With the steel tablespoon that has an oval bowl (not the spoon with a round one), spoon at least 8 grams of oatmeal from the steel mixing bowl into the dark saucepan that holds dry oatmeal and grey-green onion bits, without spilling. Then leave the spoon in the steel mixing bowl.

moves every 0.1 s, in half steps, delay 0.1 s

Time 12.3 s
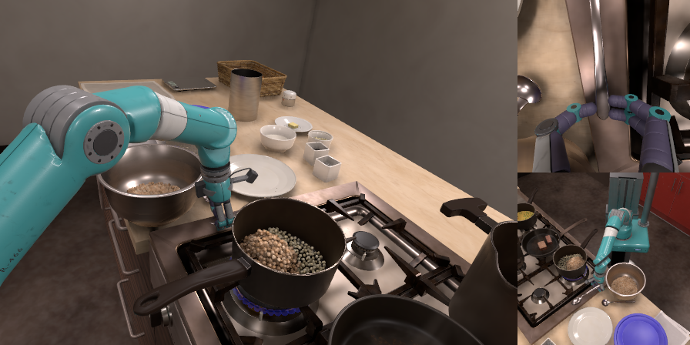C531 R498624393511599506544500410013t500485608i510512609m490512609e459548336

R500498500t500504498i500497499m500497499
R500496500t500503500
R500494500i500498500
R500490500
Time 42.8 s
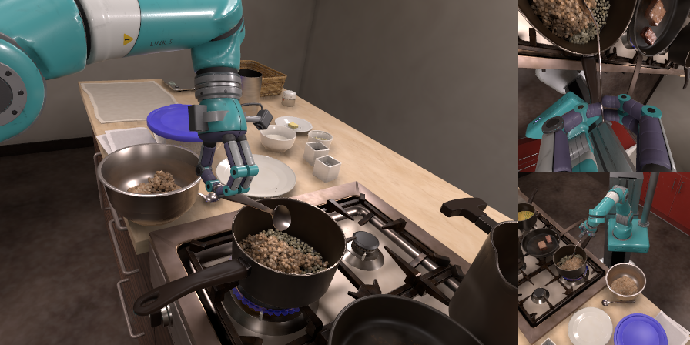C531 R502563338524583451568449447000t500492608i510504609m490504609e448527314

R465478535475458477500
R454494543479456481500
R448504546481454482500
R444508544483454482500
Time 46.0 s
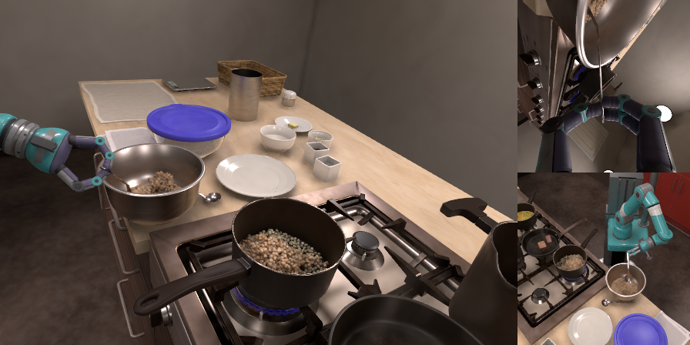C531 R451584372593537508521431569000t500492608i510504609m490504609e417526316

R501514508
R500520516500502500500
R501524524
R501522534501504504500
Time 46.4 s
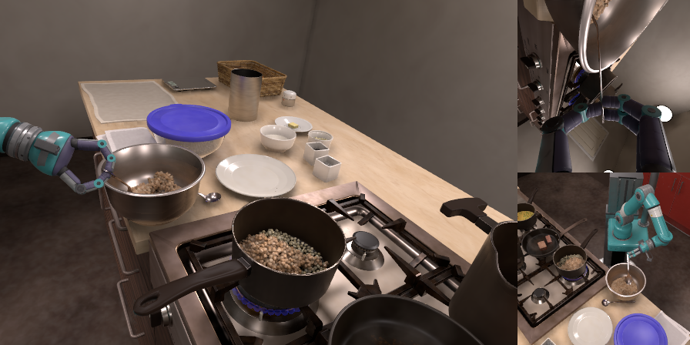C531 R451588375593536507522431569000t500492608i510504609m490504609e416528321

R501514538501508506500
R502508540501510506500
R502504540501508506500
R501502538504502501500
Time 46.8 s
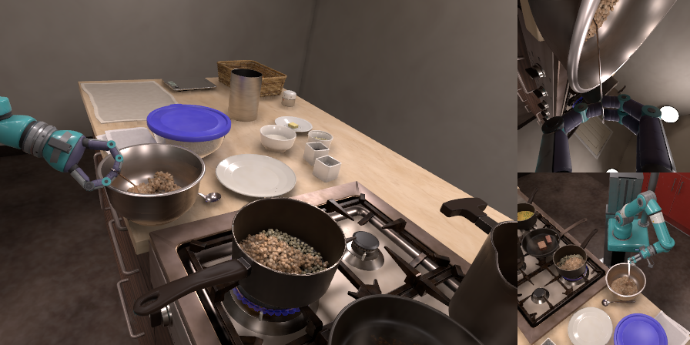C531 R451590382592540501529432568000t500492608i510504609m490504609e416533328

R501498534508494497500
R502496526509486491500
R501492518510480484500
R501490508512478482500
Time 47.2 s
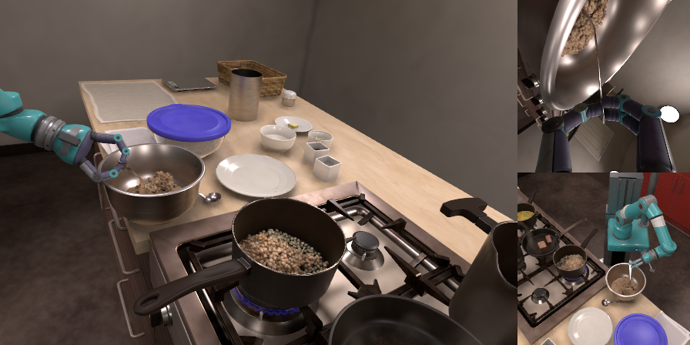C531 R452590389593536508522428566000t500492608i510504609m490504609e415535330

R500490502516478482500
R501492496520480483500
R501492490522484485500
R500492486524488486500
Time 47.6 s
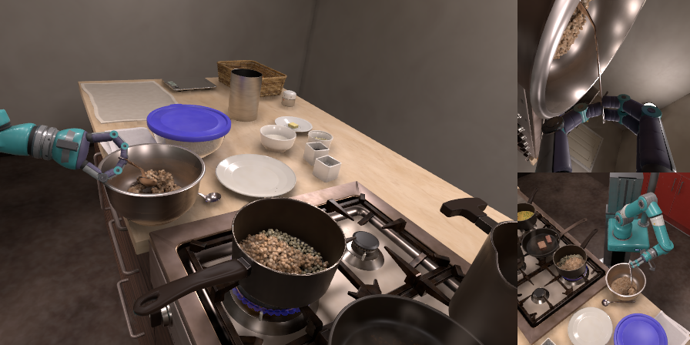C531 R452587389594521526502419559000t500492608i510504609m490504609e414532326

R500494484527490488500
R499496480529494490500
R501498480531496493500
R501500480532498495500
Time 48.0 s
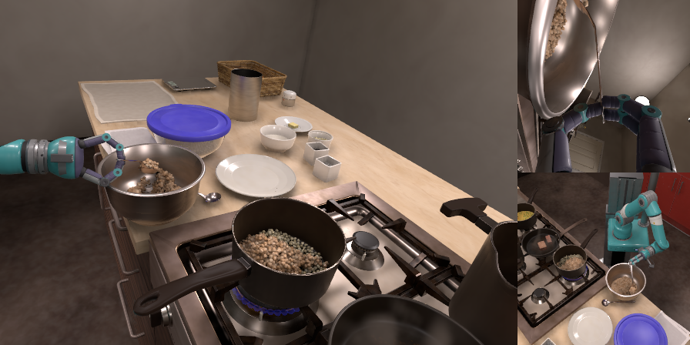C531 R452586386593507535492409541000t500492608i510504609m490504609e414532325

R503500479532502499500
R505500479531504504500
R507496477529504508500
R506488473528504510500
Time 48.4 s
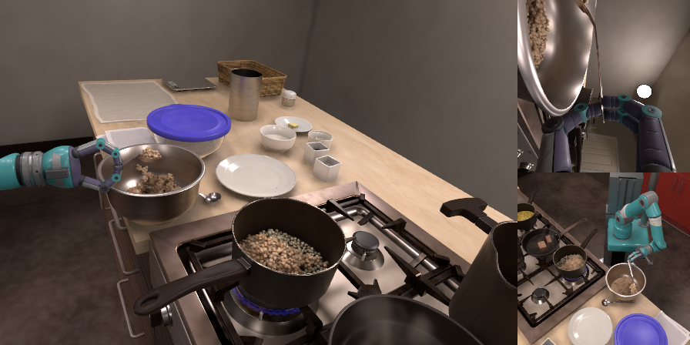C531 R452586381594500535492402519000t500492608i510504609m490504609e413532325

R507478467524504511500
R511470464517504508500
R515466463513502506500
R516472471508502503500
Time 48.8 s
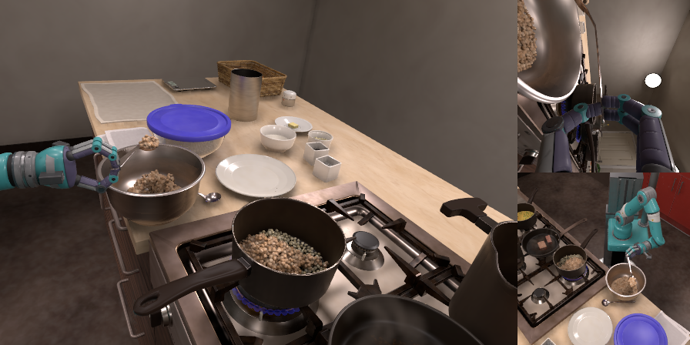C531 R454581374594501533499400504000t500492608i510504609m490504609e416527317

R514478482
R515476492502500500500
R514474498
R500498500
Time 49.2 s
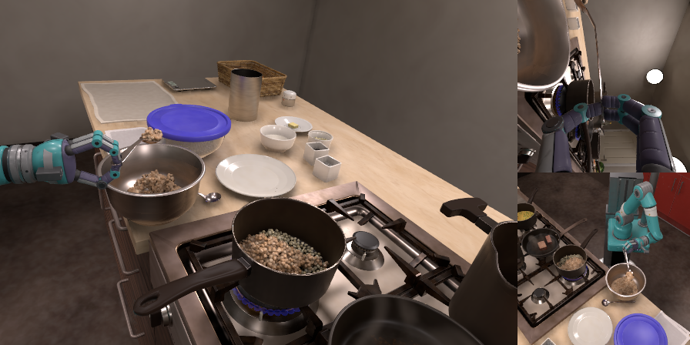C531 R458575370594501533500400500000t500492608i510504609m490504609e419524312

R486524500
R496506501
R512478500
R508488499
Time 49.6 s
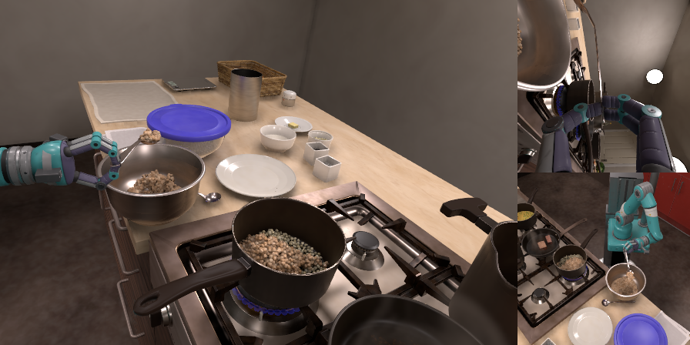C531 R457576371594500533500400501000t500492608i510504609m490504609e419524312

R492516501
R488520502
hold
hold
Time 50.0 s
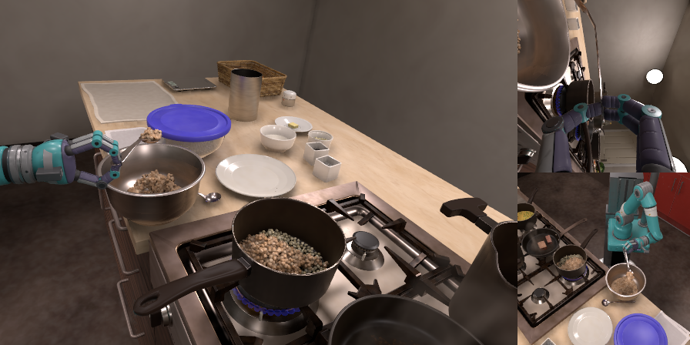C531 R456577371594500533500400501000t500492608i510504609m490504609e417525314

hold
hold
hold
R504500497502502500500
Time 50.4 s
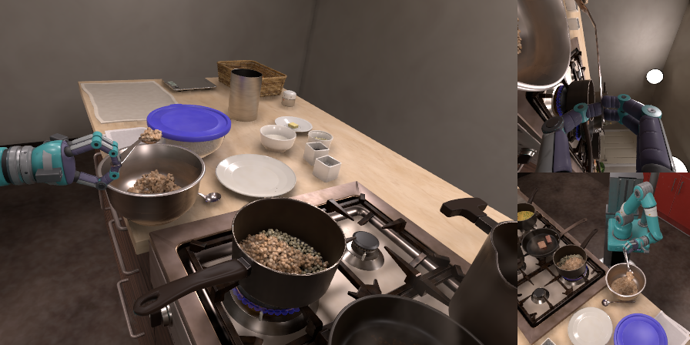C531 R456577371594500533500400500000t500492608i510504609m490504609e417525314

R508500497502504500500
R515500494504506499500
R525498488506510499500
R534498483506516499500
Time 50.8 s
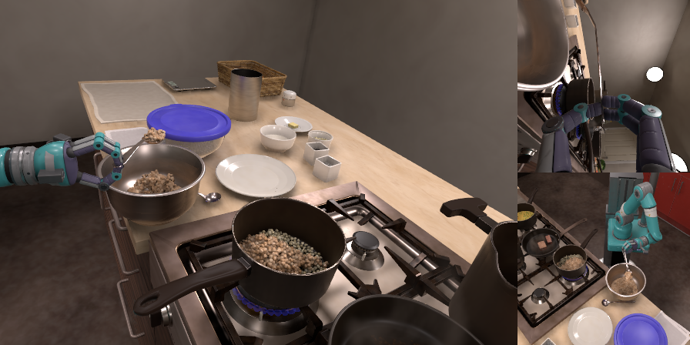C531 R459577369596499530500400498000t500492608i510504609m490504609e418525315

R540500480508518499500
R547500475508522499500
R554500468508526499500
R557498463506526499500
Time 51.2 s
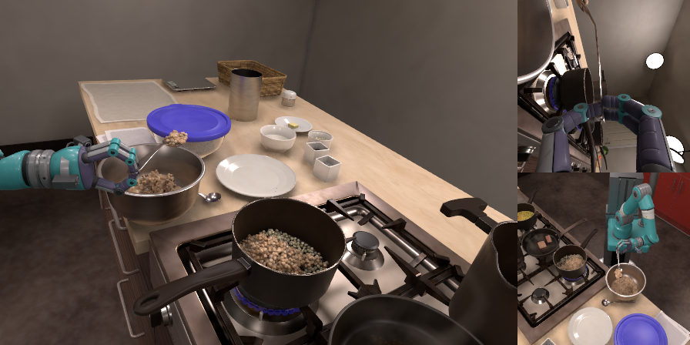C531 R468577364599497515498400493000t500492608i510504609m490504609e422526317

R559498461504528497500
R557498457504530497500
R554500456502528500500
R554498452500528500500
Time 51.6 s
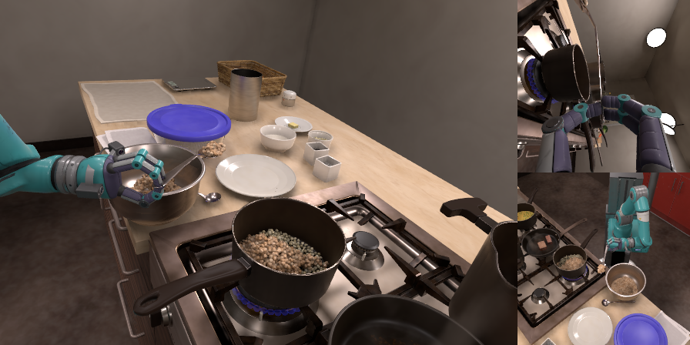C531 R482577354600496492495400491000t500492608i510504609m490504609e427526319

R551498450500530500500
R549498450500530502500
R545498449498528502500
R540498452499526506500
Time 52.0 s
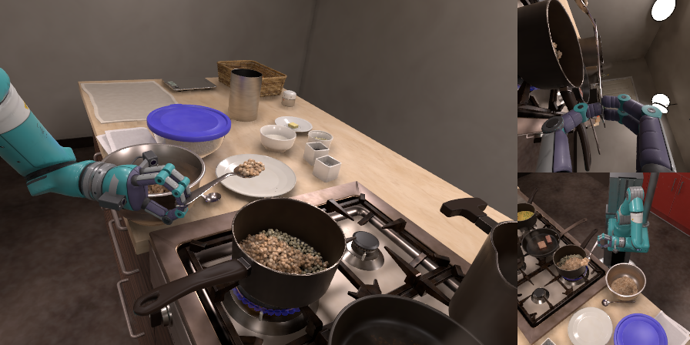C531 R491576344596497473495400493000t500492608i510504609m490504609e433526318

R534500459500524512500
R528500468501522520500
R523498476504520526500
R516498486505518532500
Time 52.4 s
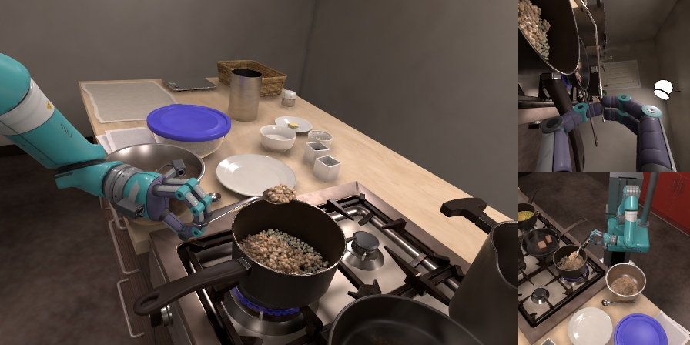C531 R498577335590507456505400493000t500492608i510504609m490504609e436525314

R513500492507516537500
R510500499512514541500
R507498503516514544500
R505498505520516544500
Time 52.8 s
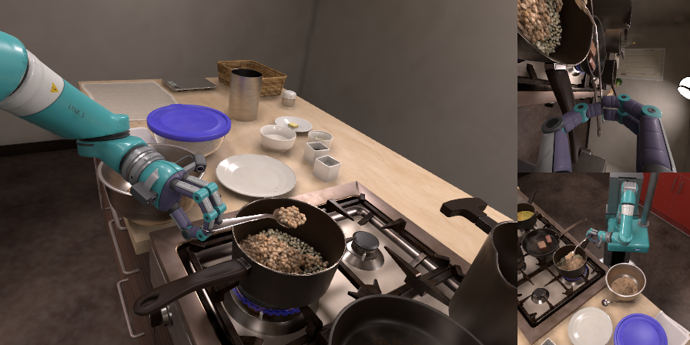C531 R501577333578535448531406484000t500492608i510504609m490504609e438523309

R505498507522518543500
R505500507524520541500
R505498507526522539500
R505498505527524536500
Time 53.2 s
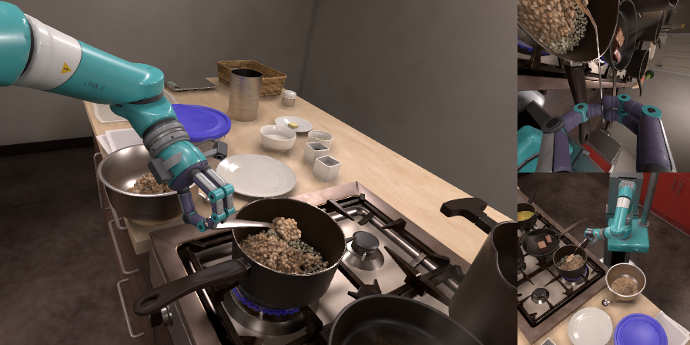C531 R501578335554565447555425463000t500492608i510504609m490504609e441523309

R507498505527524536500
R507498505527524536500
R505500505527524534500
R505500503525524531500
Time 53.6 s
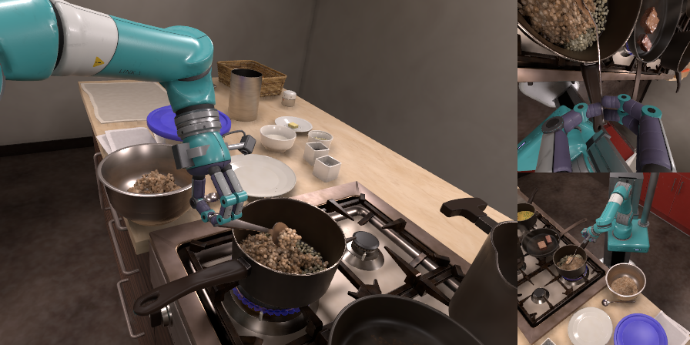C531 R502578336524586456563451439000t500492608i510504609m490504609e448525310

R504500501520520527500t500513491m500489493
R504500501517516522500
R502500502512512516500
R502500500510508511500
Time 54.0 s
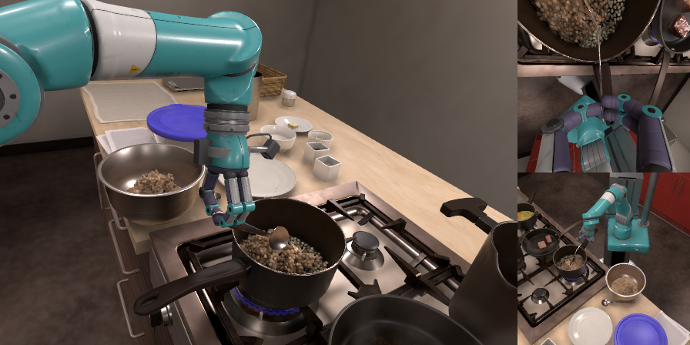C531 R502578337502595467560473425000t500492608i510504609m490504609e454527310

R502500500505506507500
R500500500
hold
hold
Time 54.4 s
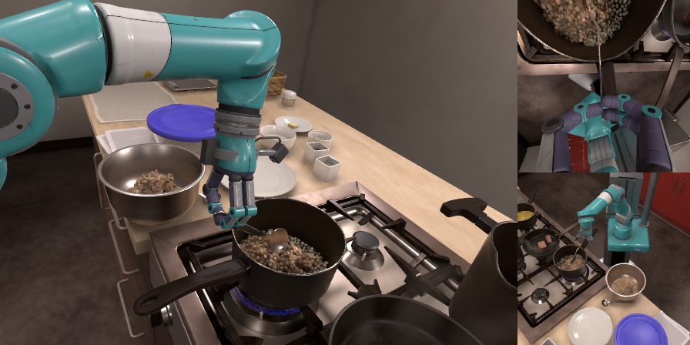C531 R502578337496595471559478422000t500492608i510504609m490504609e456528310

hold
hold
hold
hold
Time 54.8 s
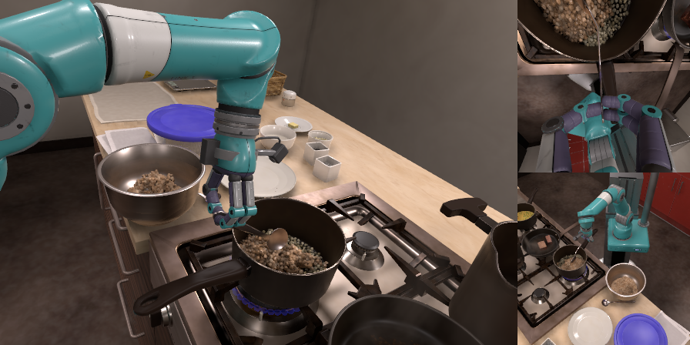C531 R502578337496595470559478422000t500492608i510504609m490504609e455528310

hold
hold
hold
hold
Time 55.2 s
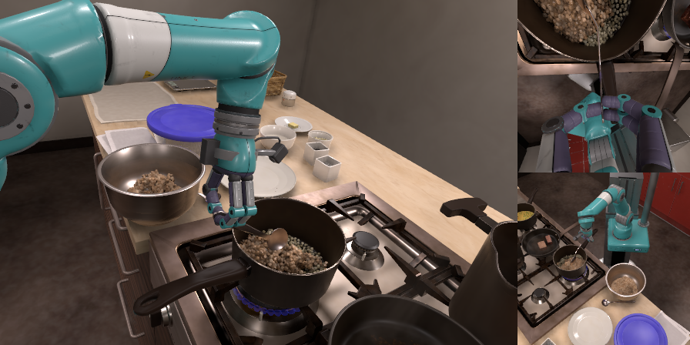C531 R502578337496595470559478422000t500492608i510504609m490504609e455528310

R500498500
R500492500497496496500
R500484500493492493500
R500470500486486488500
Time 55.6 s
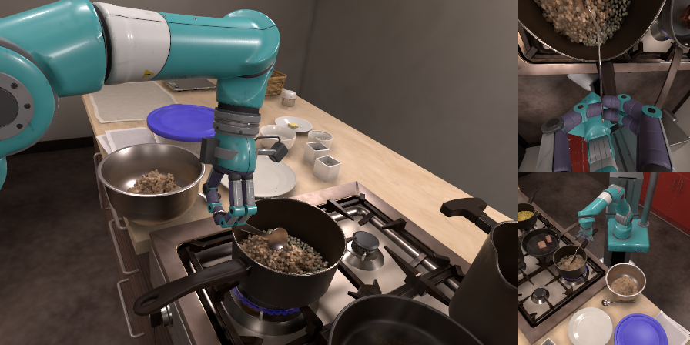C531 R502577337498595469560476424000t500492608i510504609m490504609e455528310

R500456502479482483500
R498444502473474478500
R497438505466468475500
R492446511468464472500
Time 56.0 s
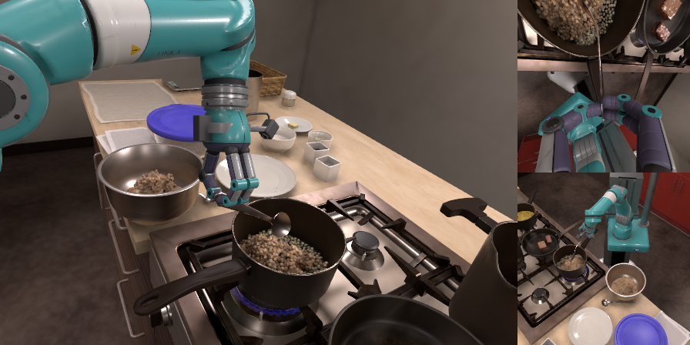C531 R502567337517588455567456440000t500492608i510504609m490504609e450527313

R484460518472462474500
R477478525476458477500
R470494533479456481500
R465504539483456480500
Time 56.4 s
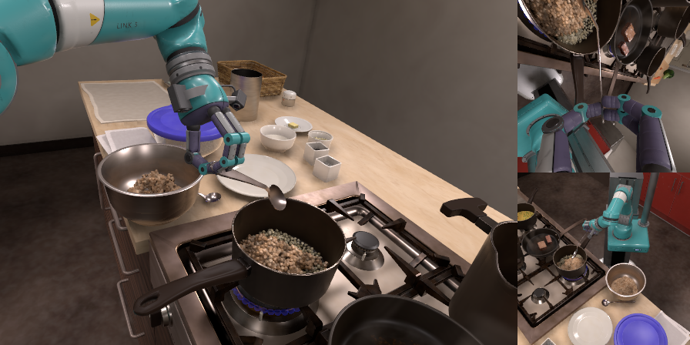C531 R499559341547572448570434472000t500492608i510504609m490504609e441525312

R463506540485456480500
R461508538485454482500
R461510538485454482500
R459510536485454482500
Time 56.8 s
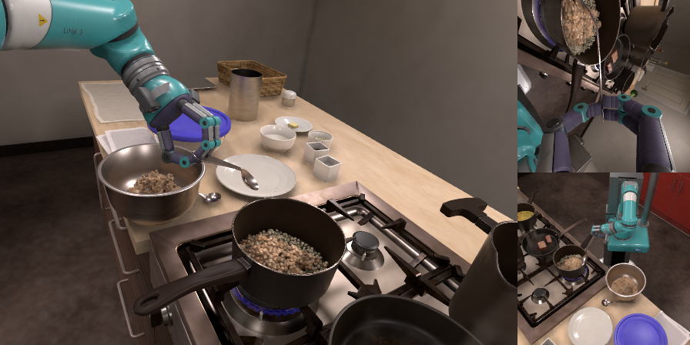C531 R492560350572557460564423503000t500492608i510504609m490504609e434522309

R458508534487454482500
R458508530489454479500
R456508531489454479500
R456508531489454479500
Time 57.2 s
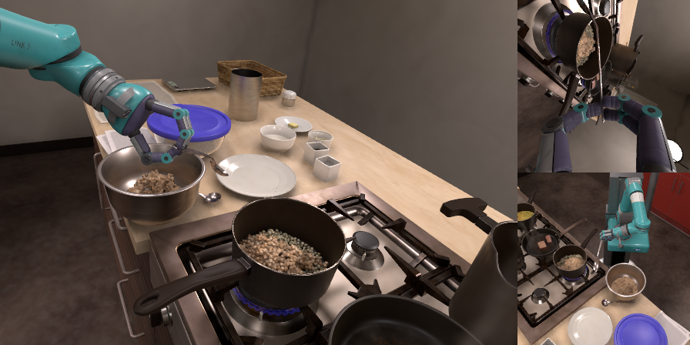C531 R483562358589542483545416531000t500492608i510504609m490504609e429520303

R456510529489454479500
R457512524489456479500
R461514524490462483500
R467524523486472490500
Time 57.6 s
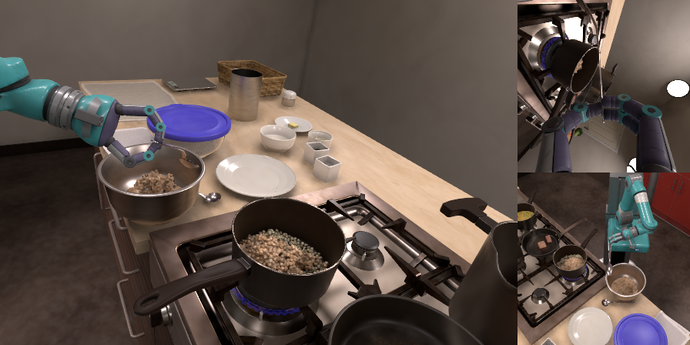C531 R474564364596527511518415549000t500492608i510504609m490504609e426520299

R475538522483480496500
R484554518480494503500
R494562515477504509500
R498560514477508511500
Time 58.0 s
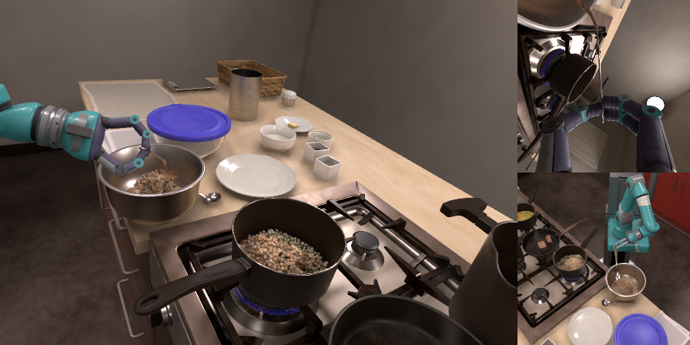C531 R469573369594528518511422561000t500492608i510504609m490504609e425521306

R499550510481510511500
R501534506487508508500
R501522504493504505500
R500510502496502503500
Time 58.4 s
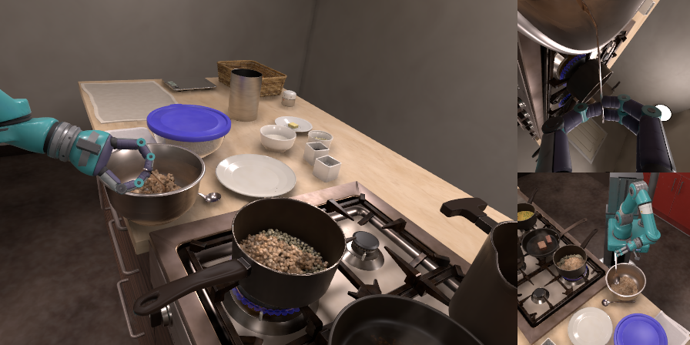C531 R469583371593536508520431570000t500492608i510504609m490504609e424524314

hold
hold
hold
R500500500
